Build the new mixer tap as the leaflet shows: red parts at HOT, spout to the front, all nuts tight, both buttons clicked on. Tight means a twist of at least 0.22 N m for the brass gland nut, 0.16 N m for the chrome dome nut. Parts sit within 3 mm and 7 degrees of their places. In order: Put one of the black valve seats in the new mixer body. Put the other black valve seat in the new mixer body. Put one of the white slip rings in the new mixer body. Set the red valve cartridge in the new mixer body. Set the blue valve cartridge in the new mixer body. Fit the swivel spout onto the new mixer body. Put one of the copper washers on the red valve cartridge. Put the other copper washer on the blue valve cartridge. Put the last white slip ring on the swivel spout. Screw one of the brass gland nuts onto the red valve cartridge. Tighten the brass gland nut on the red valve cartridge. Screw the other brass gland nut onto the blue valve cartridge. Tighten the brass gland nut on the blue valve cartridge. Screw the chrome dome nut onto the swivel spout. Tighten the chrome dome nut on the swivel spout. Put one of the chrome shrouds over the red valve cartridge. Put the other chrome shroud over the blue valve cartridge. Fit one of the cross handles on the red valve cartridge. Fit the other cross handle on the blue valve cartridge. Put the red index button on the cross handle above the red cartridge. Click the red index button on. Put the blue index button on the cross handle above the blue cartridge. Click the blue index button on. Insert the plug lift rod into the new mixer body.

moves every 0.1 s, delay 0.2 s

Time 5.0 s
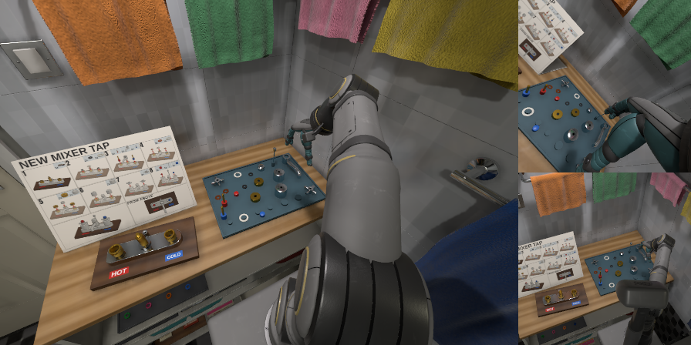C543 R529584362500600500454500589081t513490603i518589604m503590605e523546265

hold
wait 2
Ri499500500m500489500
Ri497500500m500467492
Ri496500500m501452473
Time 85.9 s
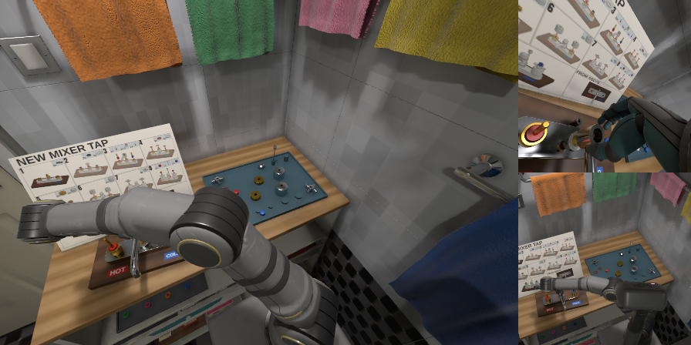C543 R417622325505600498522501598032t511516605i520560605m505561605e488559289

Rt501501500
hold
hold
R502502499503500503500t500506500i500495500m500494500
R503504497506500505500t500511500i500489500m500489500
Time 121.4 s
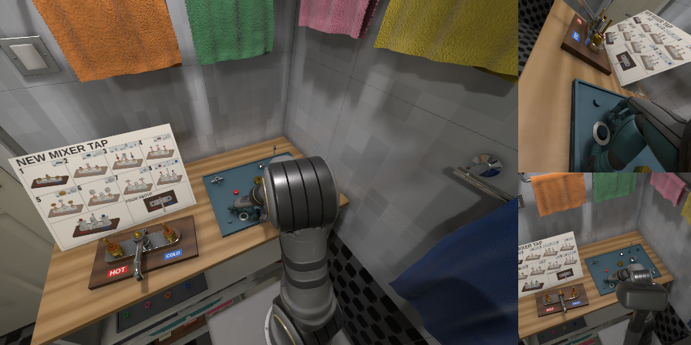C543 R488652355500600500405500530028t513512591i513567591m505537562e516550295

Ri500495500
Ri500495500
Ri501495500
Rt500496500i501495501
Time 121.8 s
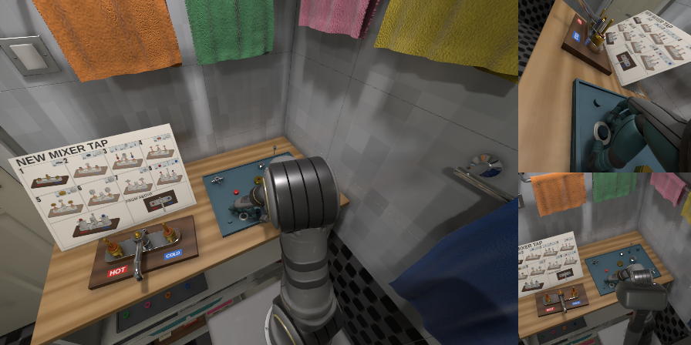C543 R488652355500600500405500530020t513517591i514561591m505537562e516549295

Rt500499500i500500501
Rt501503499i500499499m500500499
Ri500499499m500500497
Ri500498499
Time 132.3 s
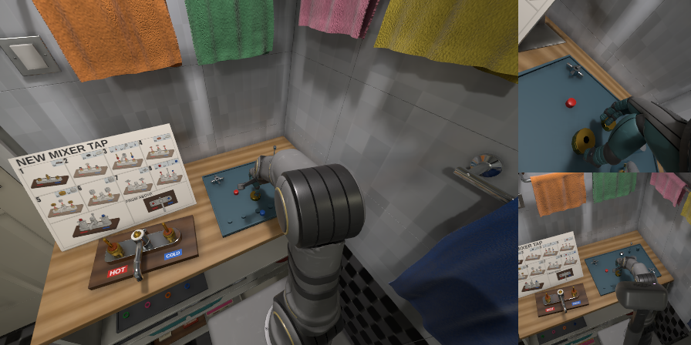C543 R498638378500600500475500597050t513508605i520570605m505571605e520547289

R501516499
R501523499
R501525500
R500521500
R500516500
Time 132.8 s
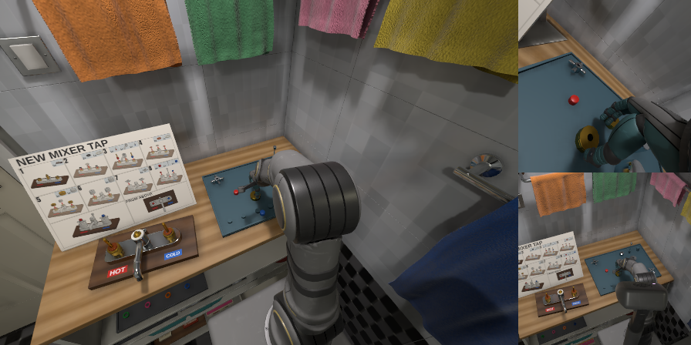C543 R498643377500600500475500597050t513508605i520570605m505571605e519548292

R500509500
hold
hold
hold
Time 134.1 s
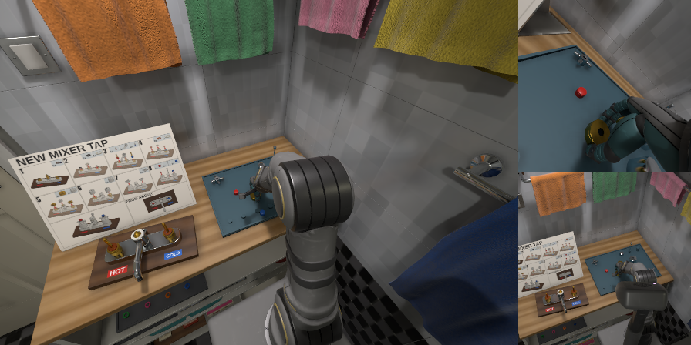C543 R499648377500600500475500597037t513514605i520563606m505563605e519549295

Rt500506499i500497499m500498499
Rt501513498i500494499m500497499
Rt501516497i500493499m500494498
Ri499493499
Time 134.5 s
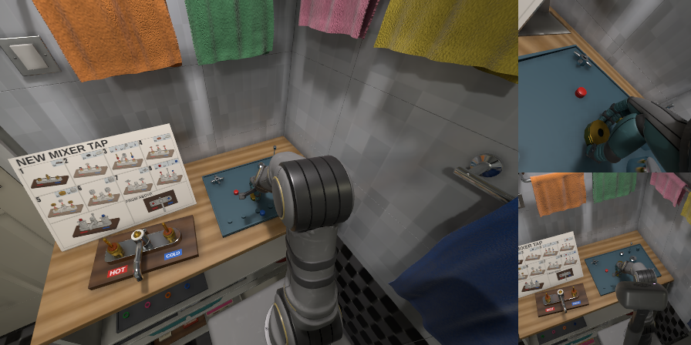C543 R498648377500600500475500597034t513515605i520562605m505561605e519549295

Ri499491498m500493498
hold
hold
R500488500500497500500
R500476500500493500500
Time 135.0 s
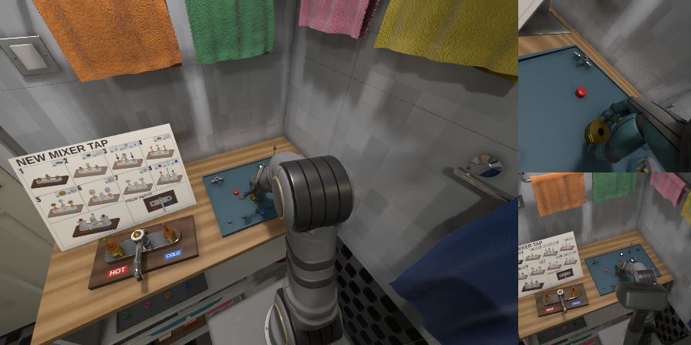C543 R498648377500600500475500597033t513515604i520561605m506560605e519549295

R500463501500487500500
R500457500500481500500
R497455499500477500500
R492455496500475500500
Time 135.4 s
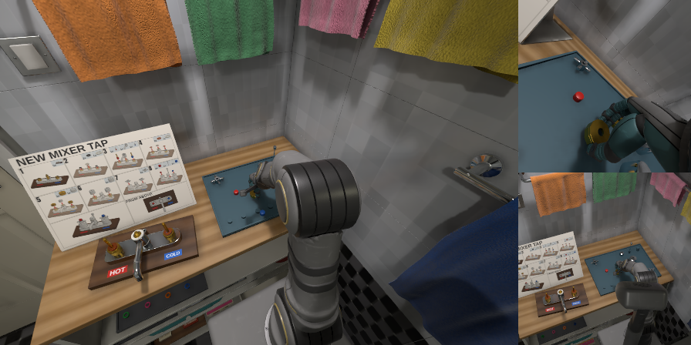C543 R498641377500600500467500594033t513515604i520561605m506560605e522548291

R482461490500474500500
R474469485500474500500
R466479481500475500500
R462485479500475500500
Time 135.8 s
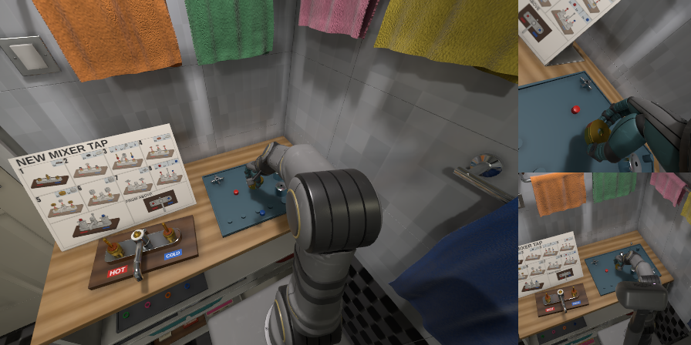C543 R496629376500600500445500584033t513515604i520561605m506560605e523547286

R460490478499475500500
R460492477499475500500
R460492477499475500500
R460493477500474500500
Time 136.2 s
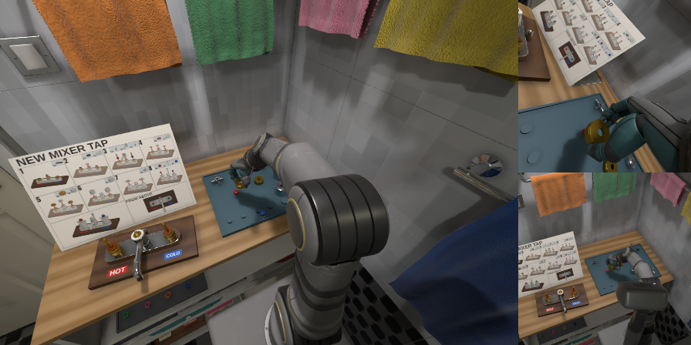C543 R484622368500600500422500563033t513515604i520561605m506560605e523546284

R460492477500474500500t502515497
R460492478500474500500
R460492477499475500500
R459492477500475500500
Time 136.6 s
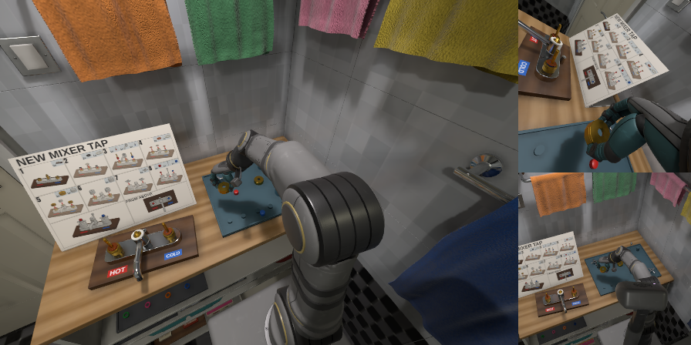C543 R472620362500600500409500541033t513515604i520561605m506560605e522546284

R460493477500475501500
R460493477500475501500
R460492478499475501500
R460492478499475500500
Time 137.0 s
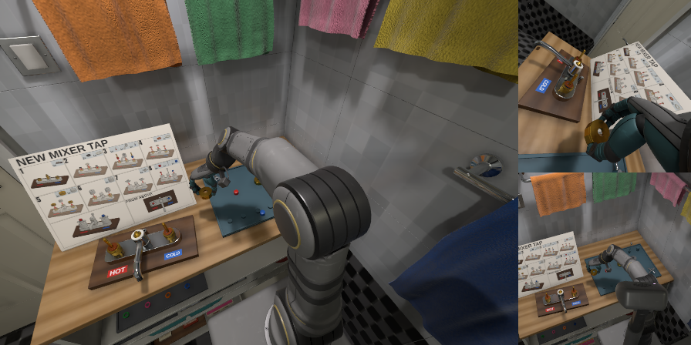C543 R458618353500600500401500511033t513515604i520561605m506560605e519547288

R460492478500474500500e482506514
R460492477500475500500e481507514
R460492477500475501500
R460492477500475500500
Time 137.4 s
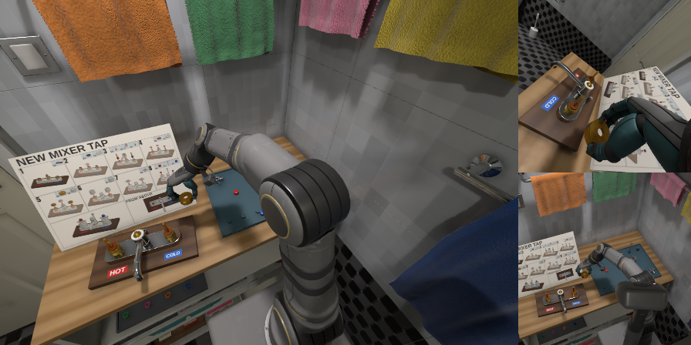C543 R445615346500600500402500482033t513515604i520561605m506560605e514549293

R460492477500475500500
R460492477500474500500
R460492477500475501500
R460492477500475501500
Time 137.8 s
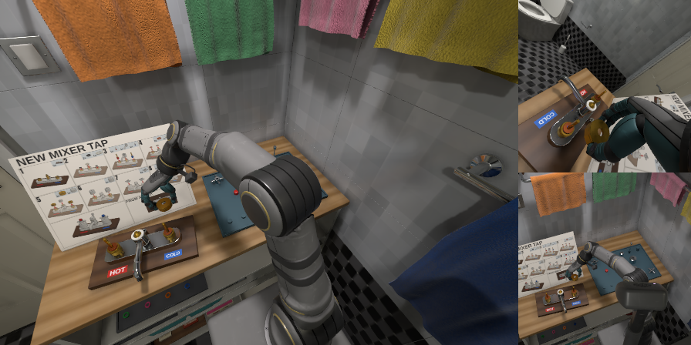C543 R432613338501600500410501456033t513515604i520561605m506560605e507553298

R460492478500475501500
R460492477500475500500
R460492477499474500500
R460493477499475500500
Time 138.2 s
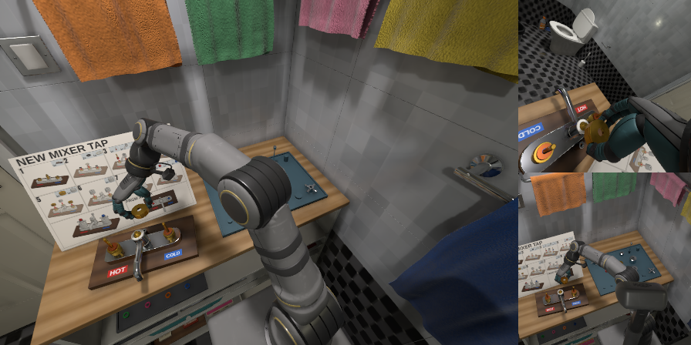C543 R421611331500600501424500435033t513515604i520561605m506560605e500557302

R463497479500477501500
R466501481500480501500
R472507484500485501500
R478512487
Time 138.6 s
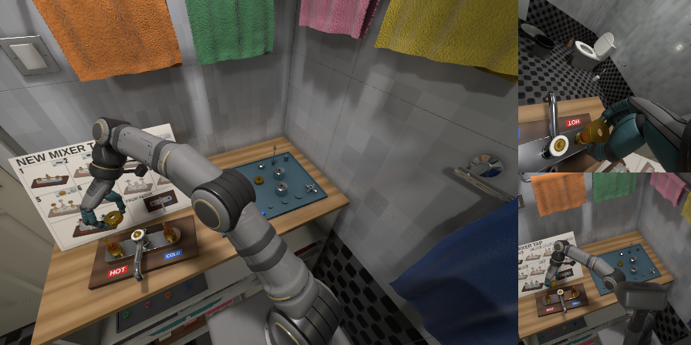C543 R406609323501600500447500415033t513515604i520561605m506560605e482574308

R486513492
R493509496
hold
hold
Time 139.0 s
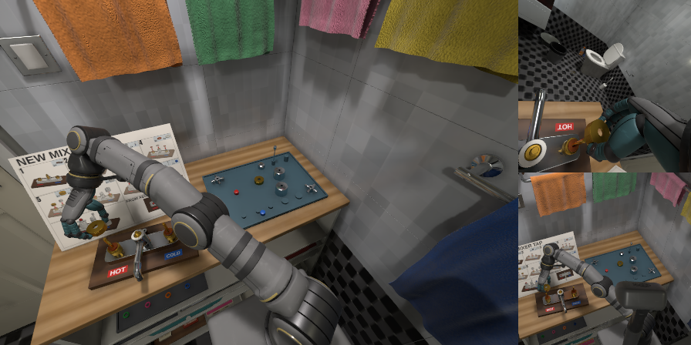C543 R400612319500600500456500410033t513515604i520561605m506560605e475585307

hold
hold
hold
Rt503515497
R502498501
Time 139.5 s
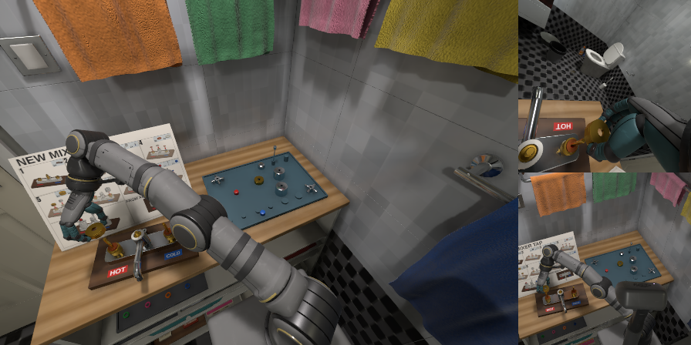C543 R399613318500600500456500410033t513515604i520561605m506560605e474585307

hold
hold
hold
hold
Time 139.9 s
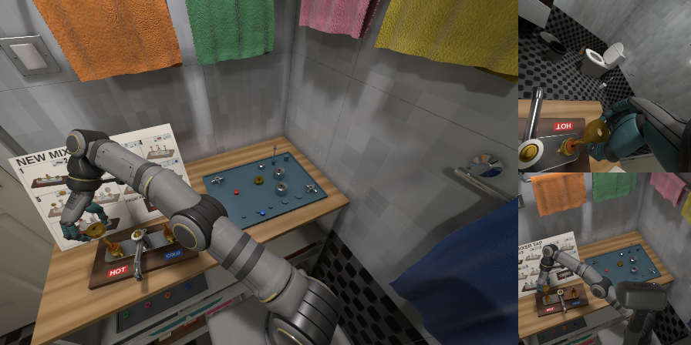C543 R399613319500600500456500410033t515515605i520561605m506560605e474585307

hold
hold
Rt500515497
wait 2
R500509501
R500518501
R500524501
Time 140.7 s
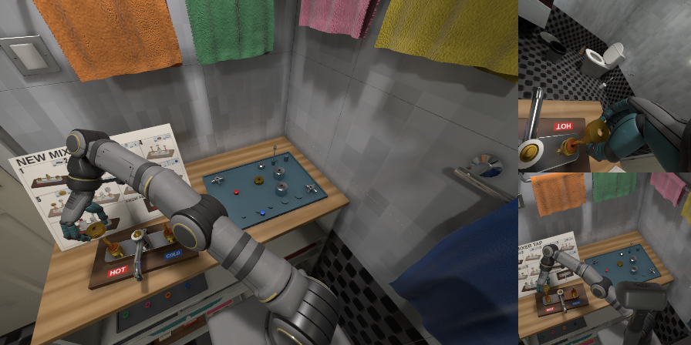C543 R399613319500600500456500410033t514515604i520561605m506560605e474585307

R501522501
R501516501
R501510500
R501508500
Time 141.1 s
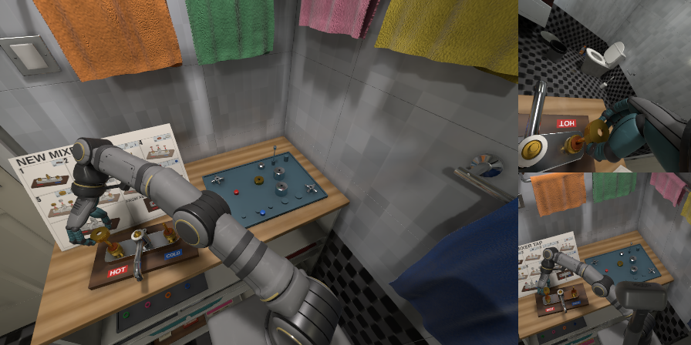C543 R399620319500600500456500410033t514515604i520561605m506560605e476582308

R501508500
R501513501
R501518501
R501524501
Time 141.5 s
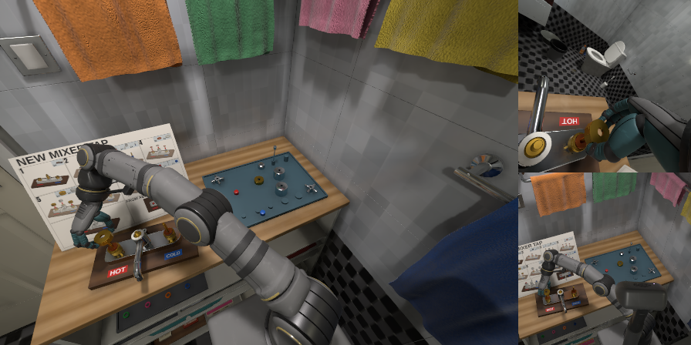C543 R399623319500600500456500410033t514515604i520561605m506560605e477582308

R501527500
R501524500
R501518500
hold
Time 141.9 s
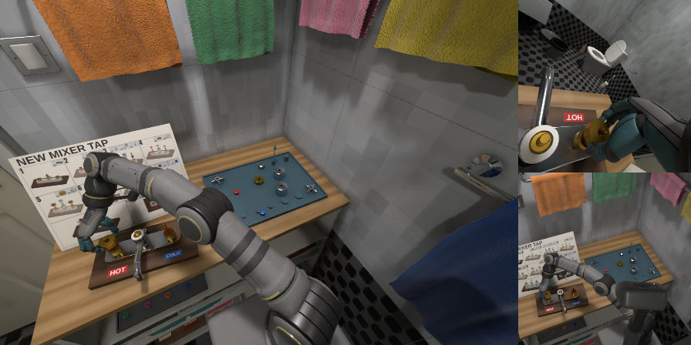C543 R399631319500600500456500410033t514515604i520561605m506560605e477582309

R501504501
hold
hold
R501500501500514500500t502521495i498488498m500490497
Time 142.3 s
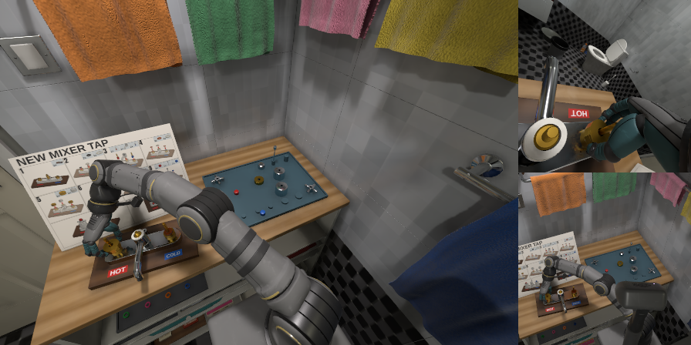C543 R399635319500600500456500410033t513515604i520561605m506560605e477582309

R502500501500529500500t502525493i498486497m499489496
R502499501500547500500t502526493m499488496
R502500502500559500500e532446472
R503500502500566499500
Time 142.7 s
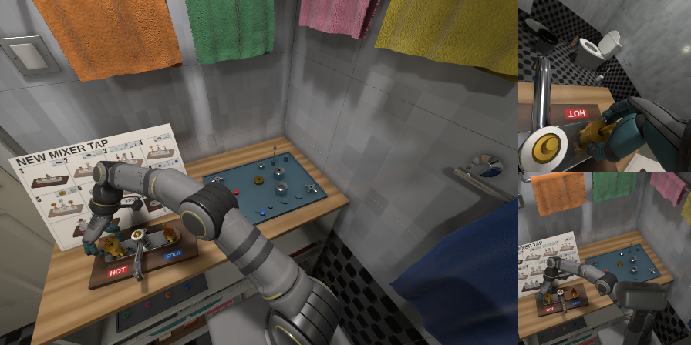C543 R399635319500600500442500419032t513516604i520561605m505560605e480578309

R503500502500570500500
R504501502501570499500
R505501501501570500500
R504501501500569500500
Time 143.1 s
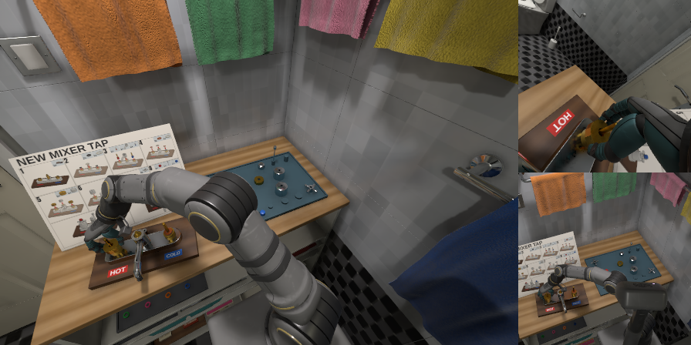C543 R399635319501600500401501487032t512516604i520561606m505560605e490559295

R504502500500568501500
R503501500500568500500t504523493i498484496m500486495
R503500500501569500500e467531427
R502499499502570499500
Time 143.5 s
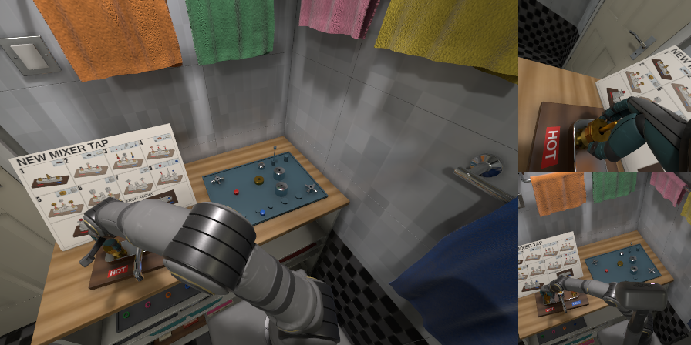C543 R399635319500600498419501559031t513518604i520563606m505561605e487558275

R502499499502570499500
R501499498502570499500t500524493m500489496
R501499498502568499500
R501500498501551499500
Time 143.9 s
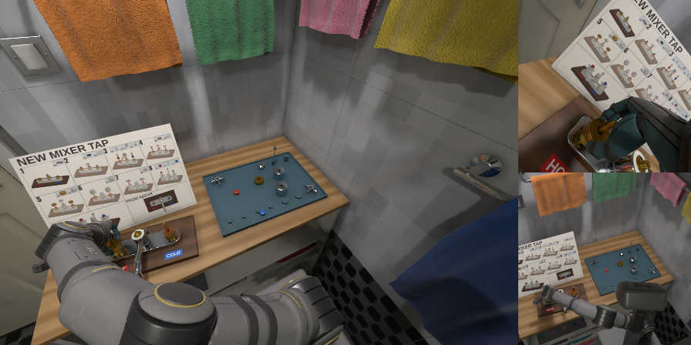C543 R400635319499600498483502599032t515516605i520562605m505559605e476572259

R501500499501529499500
hold
hold
hold
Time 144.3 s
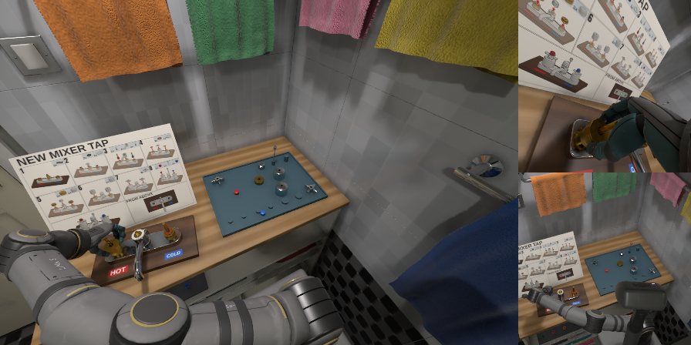C543 R400635319500600500527500596032t514516605i520561605m506559605e468583262

hold
R501500500500497500500t500514497i499492498m500494498
R501500500500490500500t500501500i500499500m500499500
R501499500500471500500t500499500i500501500m500501500
R500499500500450500500t500499500i500501500m500501500
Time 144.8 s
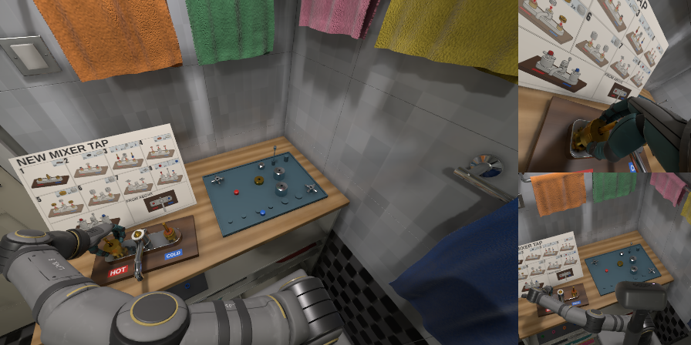C543 R400635319500600500527500596032t514516605i520562605m506560605e468583262

R500499500500434500500t499499500i500502500m500502500
R500500500500427500500t499498500i500502500m500502500
R500501500500426500500t499496500i500503500m500503500
R500501500500427500500t500497500i500503500m500503500
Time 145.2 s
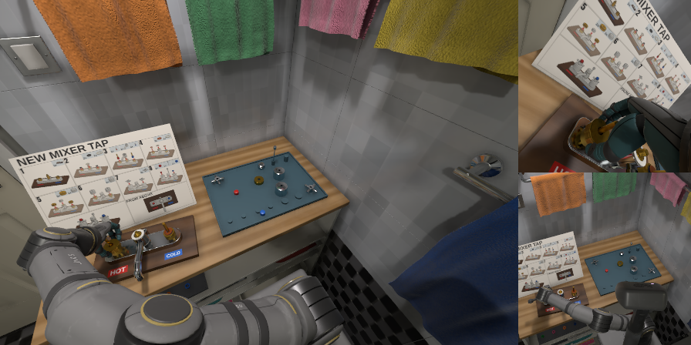C543 R400635319501600499465501594038t514513605i521565606m506563605e478568260

R500499500500430501500
R499496501501432502500m500501499
R499494502500432502500i500499500e518498568
R499494502500429502500m501498499
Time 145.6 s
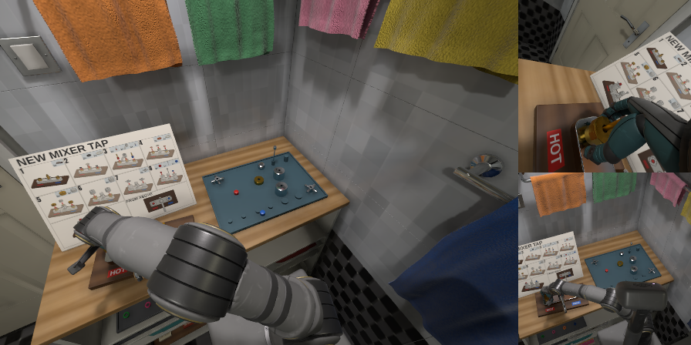C543 R400637318502600499409503541044t514511605i521568606m505567605e489557280

R499495502499427502500i500498500
R498496501498425502500
R499497501498425502500
R500499502498426501500t500501500m499499501
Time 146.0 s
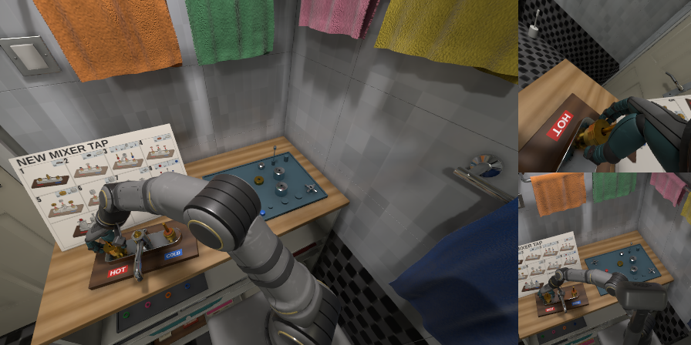C543 R399635318501600502407502465043t514511605i521566606m506566604e489562299

R502500503498439500500t499501500m499500501
R503501503499461500500t499502500
hold
Ri499500500
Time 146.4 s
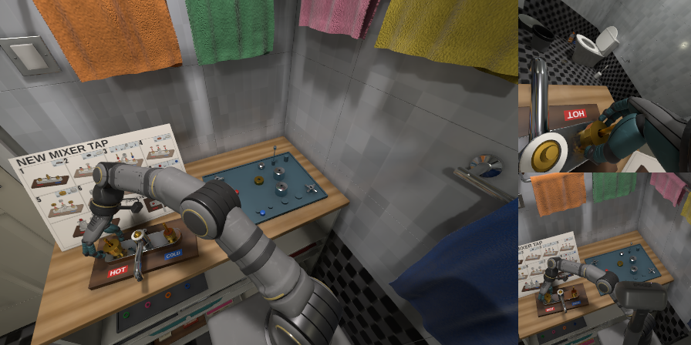C543 R399635318500600500452500412042t514511605i521566606m506565605e479579309

hold
Rt499501500
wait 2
R501499500500501500500t500505500i500495500m500495500
R501499500500504500500
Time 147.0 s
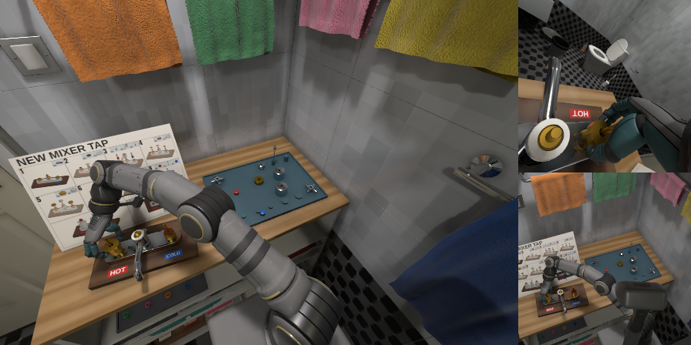C543 R399635319500600500457500410040t513513605i520566606m505565605e478581309

R501499501500516500500t500505500i500495500m500495500
R501499501500530500500t500501500i500499500m500499500
R501499501500547500500t501510498i500496499m500495498
R501500501500559500500t502520495i499491498m499491497
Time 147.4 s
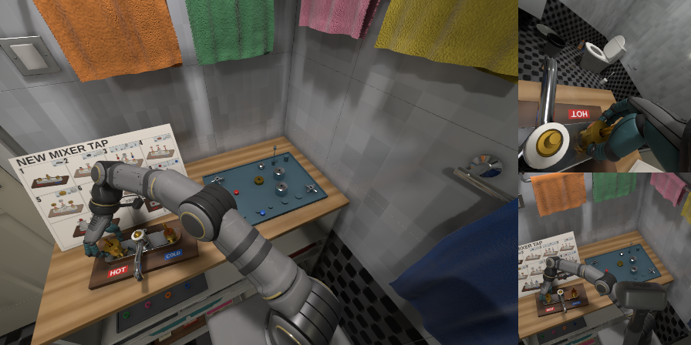C543 R399635318500600500449500414035t512515605i520562606m506563606e479579309

R501500501500566500500t502526493i499488497m499487496
R502500501500569500500t502525493
R502500501500568500500t502525493i499487497m500487496
R502500501500568500500e501481441
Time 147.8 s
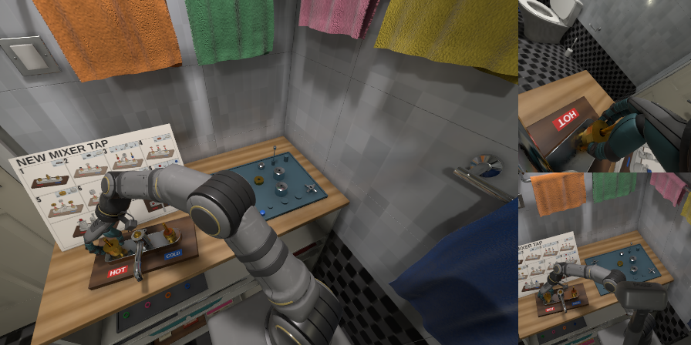C543 R399635318501600500408501460032t513517605i520561605m505562605e488565303

R502501501500566501500
R501501501500566501500
R501501501501567500500
R501500501501568500500
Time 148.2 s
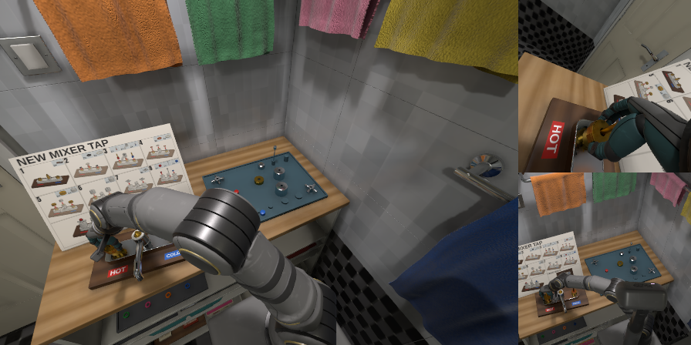C543 R399635319501600499406501534032t512518604i521561605m506563605e490557286

R501499501502570499500
R501499501502570499500
R501499501502570499500
R501499500502569499500
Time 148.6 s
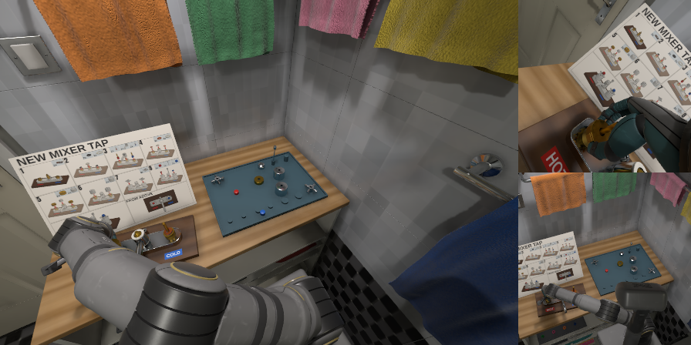C543 R399635319500600498463502593032t513517605i521561605m506562605e479567262

R501500500502553499500
R502500500
R502500500500513499500t503525492i497488497
hold
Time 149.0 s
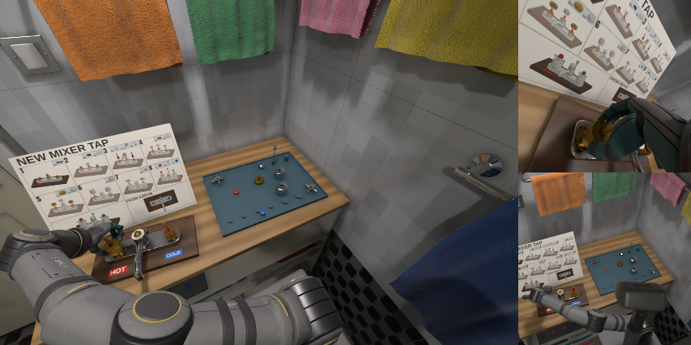C543 R399635319499600500522500598032t513517605i521560605m506562605e470580261

hold
hold
R501499500500496499500t501516497i499493499m500492498
R501499500500489499500t500503500i500499500m500499500
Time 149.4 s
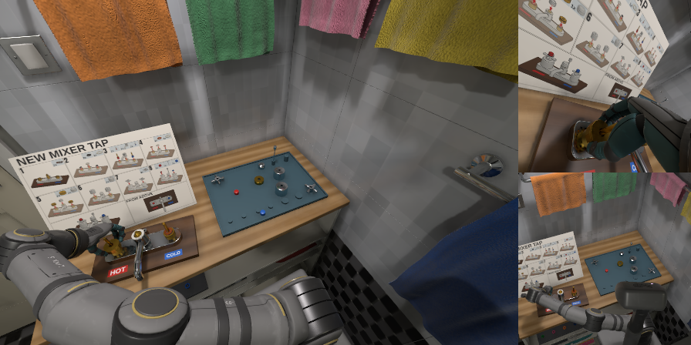C543 R399635319499600500528500596032t514517604i520561605m506562605e468583263

R501499500500470499500t500499500i500501500m500501500
R501499500500450500500t499499500i500501500m500502500e529461483
R501500500500434500500t499499500i500502500m500502500
R502501500500428500500t499498500i500502500m500503500
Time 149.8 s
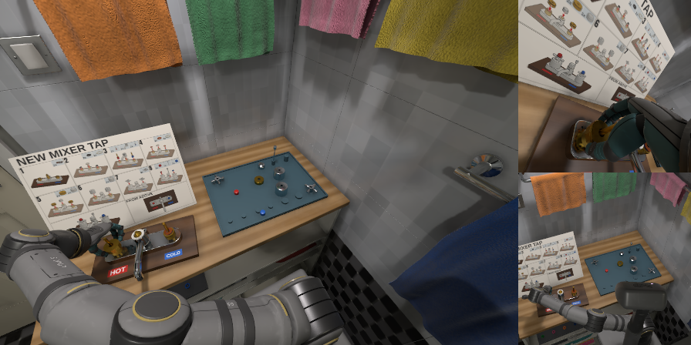C543 R399635319500600499504501600036t515514605i520563606m506563605e472577260

R501502500500426500500t499497500i500503500m500503500
R501501500500427501500m500501500
R500499500500430501500t500499500
R500496501501432502500
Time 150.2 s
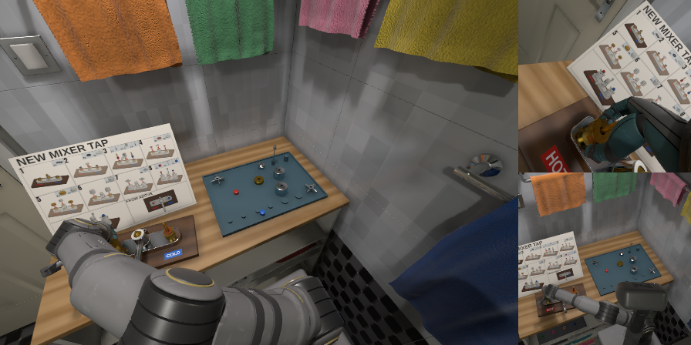C543 R399636319502600498431503572042t514512605i520566606m506566605e484561269

R499494501501432502500
R499494501500429502500
R499494501498427502500i500499500
R499495502497425502500e484535553
